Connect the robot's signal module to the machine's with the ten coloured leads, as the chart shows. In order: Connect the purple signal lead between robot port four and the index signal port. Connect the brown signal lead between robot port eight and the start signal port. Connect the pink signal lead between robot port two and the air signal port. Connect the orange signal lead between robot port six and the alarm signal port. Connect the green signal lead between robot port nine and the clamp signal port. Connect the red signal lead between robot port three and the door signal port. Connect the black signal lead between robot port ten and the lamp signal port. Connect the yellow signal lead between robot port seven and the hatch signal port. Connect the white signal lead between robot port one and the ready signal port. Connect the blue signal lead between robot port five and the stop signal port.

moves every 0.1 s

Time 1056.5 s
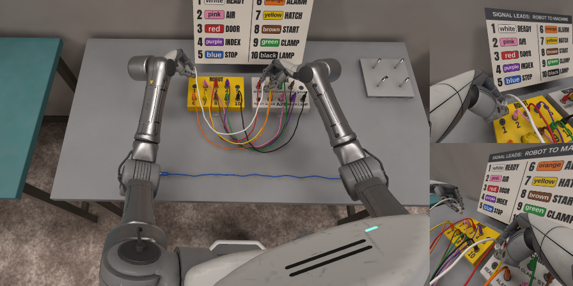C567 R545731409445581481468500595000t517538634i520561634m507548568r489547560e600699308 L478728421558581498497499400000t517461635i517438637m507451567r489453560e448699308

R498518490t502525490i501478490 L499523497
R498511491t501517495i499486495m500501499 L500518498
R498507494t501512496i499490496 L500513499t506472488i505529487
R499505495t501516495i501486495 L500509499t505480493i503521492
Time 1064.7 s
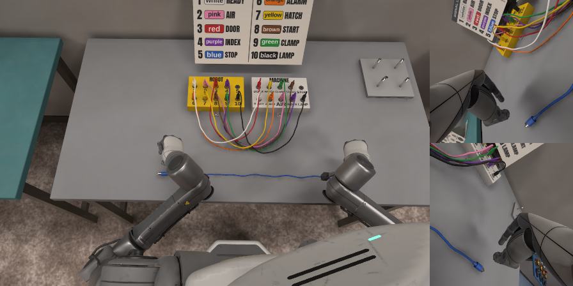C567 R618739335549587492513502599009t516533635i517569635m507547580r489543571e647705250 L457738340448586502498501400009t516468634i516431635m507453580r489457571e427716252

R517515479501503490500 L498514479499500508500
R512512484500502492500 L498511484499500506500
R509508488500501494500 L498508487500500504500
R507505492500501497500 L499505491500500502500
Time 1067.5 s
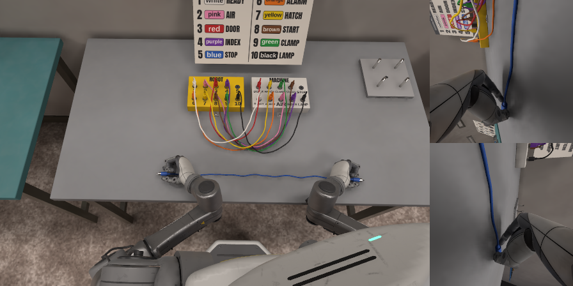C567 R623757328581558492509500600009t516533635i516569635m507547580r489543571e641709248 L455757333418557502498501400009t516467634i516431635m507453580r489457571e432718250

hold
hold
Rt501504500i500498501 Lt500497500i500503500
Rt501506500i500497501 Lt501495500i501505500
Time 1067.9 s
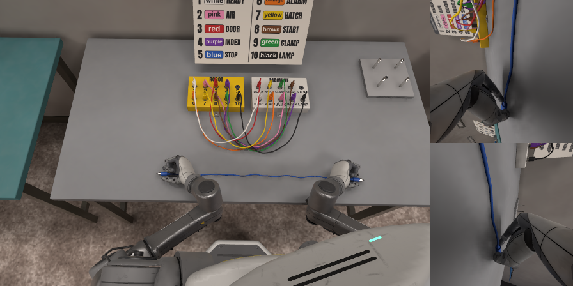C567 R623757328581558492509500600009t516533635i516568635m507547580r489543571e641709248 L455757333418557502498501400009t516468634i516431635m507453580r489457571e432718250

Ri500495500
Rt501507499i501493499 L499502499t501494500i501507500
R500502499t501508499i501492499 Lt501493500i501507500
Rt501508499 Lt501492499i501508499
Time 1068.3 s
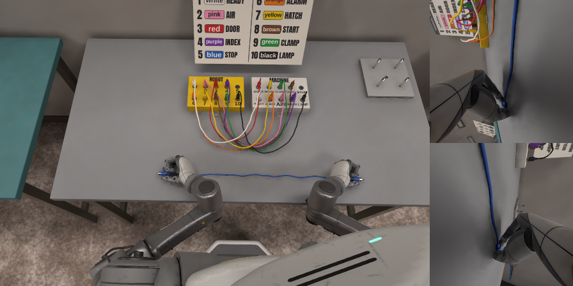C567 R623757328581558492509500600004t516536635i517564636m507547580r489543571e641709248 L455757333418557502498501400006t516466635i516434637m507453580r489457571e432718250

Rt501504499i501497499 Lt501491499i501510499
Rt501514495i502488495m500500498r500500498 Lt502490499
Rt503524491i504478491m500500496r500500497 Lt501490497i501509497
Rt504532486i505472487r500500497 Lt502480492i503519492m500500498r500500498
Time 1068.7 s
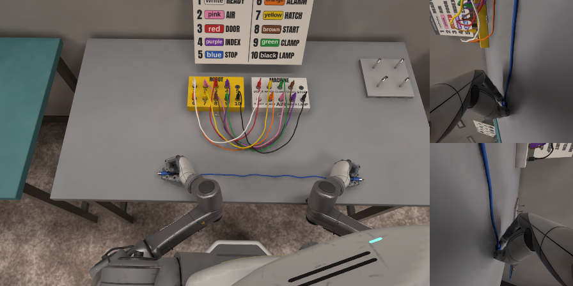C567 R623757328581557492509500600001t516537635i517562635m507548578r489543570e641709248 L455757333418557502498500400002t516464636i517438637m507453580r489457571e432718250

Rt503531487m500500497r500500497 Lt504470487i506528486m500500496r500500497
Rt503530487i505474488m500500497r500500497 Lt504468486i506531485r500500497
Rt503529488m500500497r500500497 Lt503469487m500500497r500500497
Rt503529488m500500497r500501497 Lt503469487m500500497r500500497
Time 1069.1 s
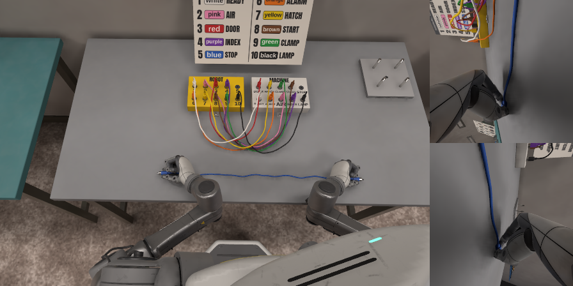C567 R623757328582557492509500600000t516538634i517562635m507548574r489543566e641709248 L455757333418557502498501400000t516462635i517439636m507453576r489457568e432718250

Rt503529488m500500497r500501497 Lt503469487m500500497r500500497
Rt503529488m500500497r500501497 Lt503469487m500500497r500499497
Rt503529488m500500497r500501497 Lt503469487m500500497r500499497
Rt503529488m500500497 Lt503469487m500500497r500499497
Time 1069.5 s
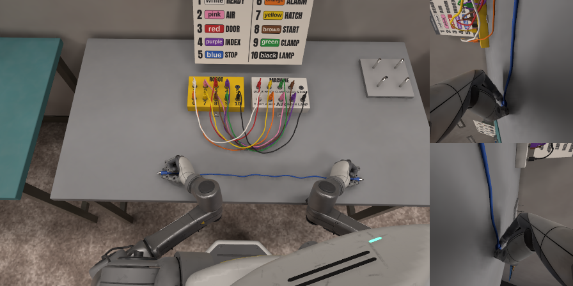C567 R623757328582557492509500600001t516538635i517562635m507548571r489545562e641709248 L455757334418557502498501400000t516462635i517439636m507453572r489456563e432718250

R499500499t503529488m500500497r500501499 L499501499t503469487m500500497
R499498499t503529488m500501498r500502499 L499499499t503469487m500499497r500499498
R499493500500500501500t503529488 L500494499499500499500t503469487
R499486500501500502500t503526490i505476490 L501487500499500498500t504469487r500498499
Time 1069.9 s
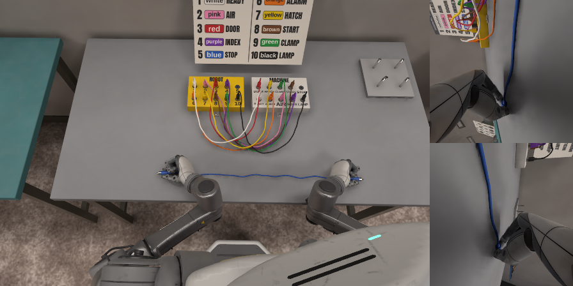C567 R623756328581558492509500600001t516538635i517562635m507549568r489547560e641709248 L455756334418558502498500400001t516462635i517439636m507452568r489455561e432719250

R498479502501500505500t502518494i503484494m500500499e507494503 L502480502499501495500t502477491i504523490m500499499
R498476505501500508500t501514496i502488496e509493505 L504476505499501492500t501485495i502516494r500499499
R497477507500500509500t501514496 L506477506499501492500t501484495
R496483506500500508500t501516495i502486495 L505482506499501493500t502481494i503519493
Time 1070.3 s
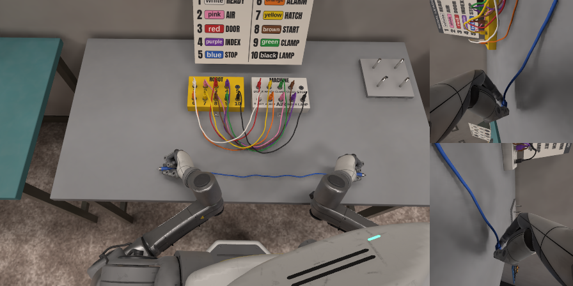C567 R622748330575566493509500600002t516538635i517562636m507549567r489547560e645707249 L457748335424565501497499400002t516463635i517438636m507451568r489453560e431718251

R497489504500500505500t502519493i503483493 L503489504499501495500t502478492i504522491
Rt502517494i503485494 Lt502484495i503516494
R500498500t501515495i502487495 Lt502484495
Rt501514496i502487496 L500500499t502484495
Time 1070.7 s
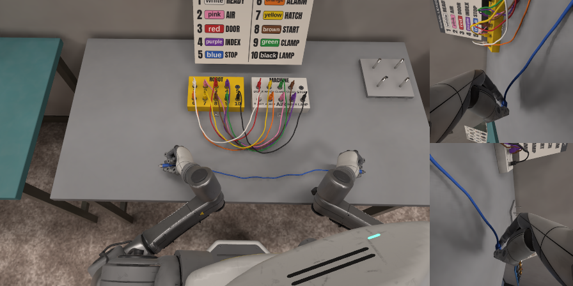C567 R621745331572569493509501600001t516538635i517562635m507549567r489547560e645706250 L458745337427568501496498400002t516463635i517438636m507451568r489453560e431718252

Rt501514496 Lt501484495
Rt501514495 Lt501484495
Rt501514495m500500501 Lt501484495
Rt501514495i502486495 L499500499t501484495
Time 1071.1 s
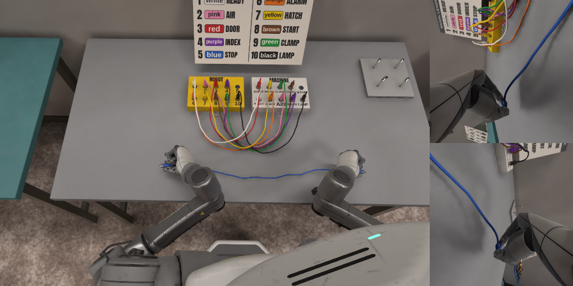C567 R621745331572569493509501600001t516538634i517563636m507549567r489547560e645706250 L458745337427568501496498400002t516463635i518438636m507451568r489453560e431718252

R499500499t501514496 Lt501484495
Rt501514496 Lt501484495
Rt501514496 Lt502484495
Rt501514495 L500500499t502484495
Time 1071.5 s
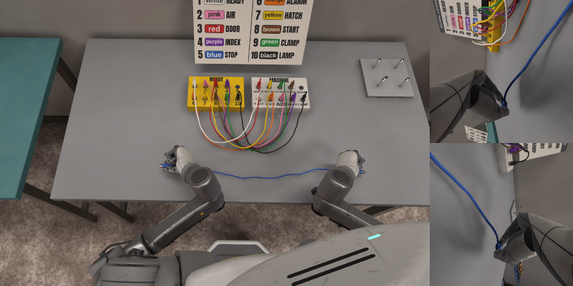C567 R621745331572569493509501600001t516538635i517563636m507549568r489547560e645706250 L458745337427568501496498400002t516463635i518438636m507451568r489453560e431718252

R499498500t501514495 L500499500500500499500
R498493503501500502500t501514495 L503494503500501497500
R496488508501500505500t501514496 L506488508499501495500
R494481515500499509500t501514496 L510481515499501492500e505499518
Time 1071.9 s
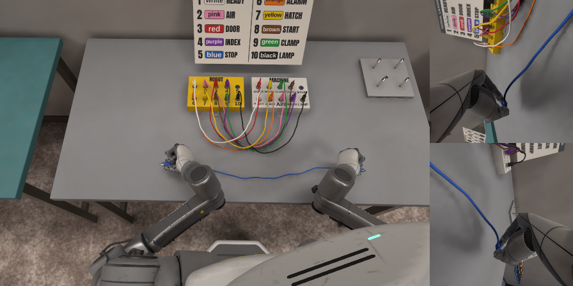C567 R620743333570571494509500600001t516538634i517563636m507549568r489547560e645706251 L459743338429571502495497400002t516463635i518438636m507451568r489453560e432718253

R492475522500499512500t501514496 L514475522498502489500
R489471530501499515500t501515495i502485494 L520471531498503485500t502483494i503518493
R486470536501500518500t501514496i502486495 L524470537497503482500t502484495i502516494
R485471539501500520500t501514495e494497531 L526471541497503480500t502483494i502517493
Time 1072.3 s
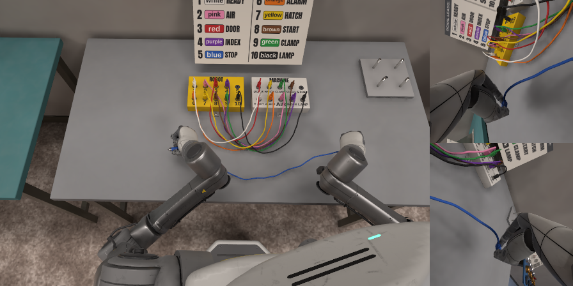C567 R616735343557582495508501600001t516538635i517562636m507549568r489547560e644705259 L466735348442581501492495400002t516463635i518439636m507451568r489453560e438718265

R485472540501499520500t502517494i503484494e494495531 L526472542497503480500t503479493i503520492
R485472540502499520500t502520493i504481493e493495531 L527473542497503480500t503477492i504523491
R485474540502499520500t502522492i504478491 L527474541497504479500t503474490i505525489
R484477540502499521500t502525490i503476489 L527476542498504479500t504472489i504528487
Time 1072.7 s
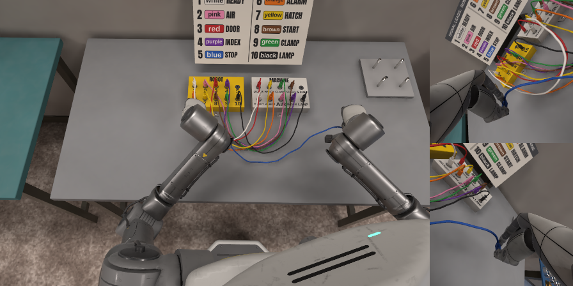C567 R609724360532595496507502600001t517538634i519562636m507549568r489547560e641704272 L479725366466594498486492401001t516462635i520439637m507451567r489453560e448715282

R484479542502499521500t503527489i503473488 L526479543498503479500t504469488i504531485
R484484542502499520500t503529488i504472487 L526485544497503480500t504469487
R485490543502499520500t503528488 L527490545497503480500t504469487i506530485e508480535
R484495543502499520500t503529488 L528495545498503480500t504469487e501478533
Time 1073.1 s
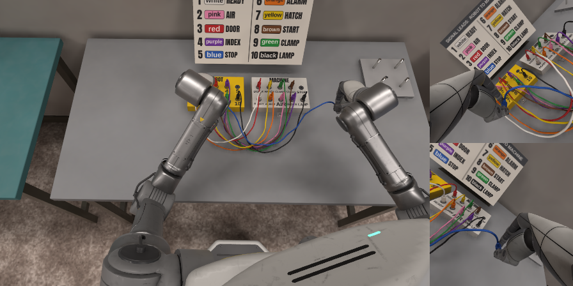C567 R601717380500600498504502600001t517538634i517562636m507549568r489547560e635702283 L493717386497600492478492403001t516462635i517439636m507451567r489453560e455709297

R484498544502500521500t503529488 L527498546498503479500t504469487e505479530
R483499544502500521500t503529488 L528500546498503479500t504469487e507478530
R484500544502499520500t503529488 L528500546498502479500t504469487e506475531
R484501544502499520500t503529488 L527501546498502479500t504469487e511473531
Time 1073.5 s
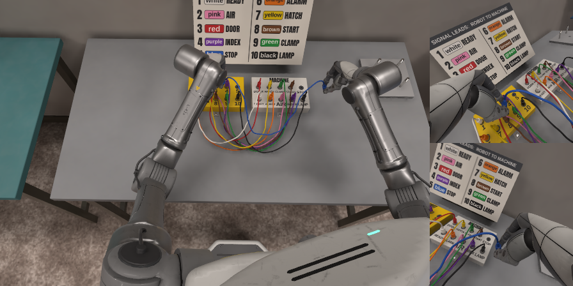C567 R594716397475597499503502600001t517538634i517562636m507549568r489547560e628700294 L505717402521597487472494404001t516462635i517439636m507451567r489453560e458699311

R484503543502500520500t503529488 L527504545498502479500t504469487e512470531
R485510540502501519500t503529488 L525514541498502480500t504469487e513469530
R487518534502501517500t503529488 L520526535499502483500t504469487e518469528
R492527520502500512500t503529488 L511537520500500488500t504469487
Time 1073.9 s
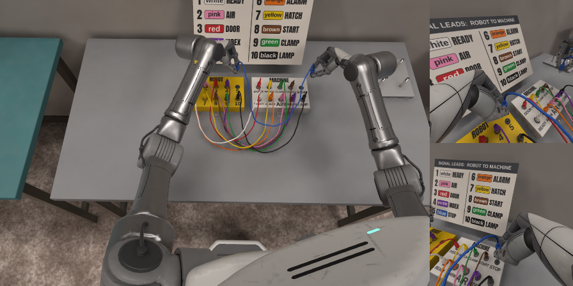C567 R587719414449586499501501600001t517538634i517562636m507549568r489547560e620696304 L518720420547586480466497406001t516462635i517439636m507451567r489453560e464686323

R497532507502500506500t503529488 L503541506500499493500t504469487
R500532499501501502500t503529488 L498536494t504469487
R500529497501501501500t503529488 L497525490501499499500t504469487
R499523497t503529488 L497516490t504469487
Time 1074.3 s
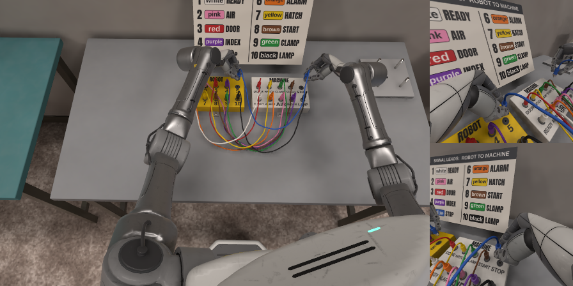C567 R585732418441581500501500600001t517538634i517562636m507549568r489547560e617697304 L520736423554581480466499406001t516462635i517439636m507451567r489453560e467686323

R500517498t503529488 L498510492t503477491i504523490
R500512499t503528488 L499505493t502485495i502516494
R500507499t502521492i504479491m500500499 L499503494t502485495i502516494
R499503498t501513496i502487495 Lt503484495
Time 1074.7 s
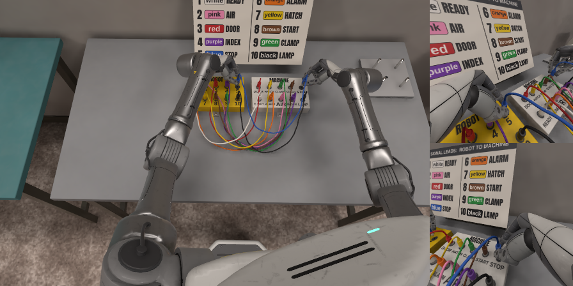C567 R585738418441581501501500600001t517538634i517562636m507549568r489547560e616698304 L520739420555581480466500406002t516463635i517439636m507451567r489453560e467689321

Rt501513496
Rt502514496
Rt501514495
Rt501514495
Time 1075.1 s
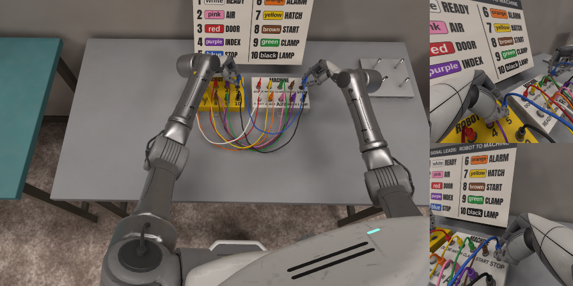C567 R585738418441581501501500600002t516538635i517562635m507549567r489547560e616698304 L520739420555581480466500406002t516463635i518439636m507451567r489453560e467689321

Rt501514495
Rt501514496m500500501 L499497497
R499497498t501514496
Rt501514496
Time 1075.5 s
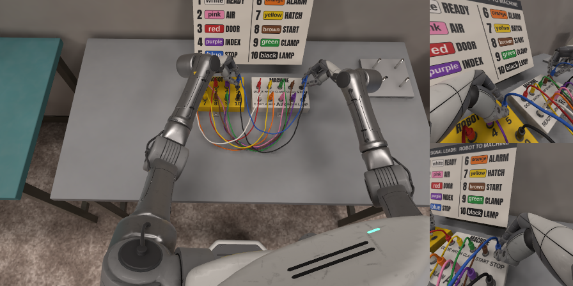C567 R585738418441581501501500600002t516537635i517562635m507549568r489547560e616698303 L520739420555581480466500406002t516463635i518439636m507451567r489453560e466690320

Rt501515496
Rt501515495 L500498498
hold
R499501499t501514495 L500500498
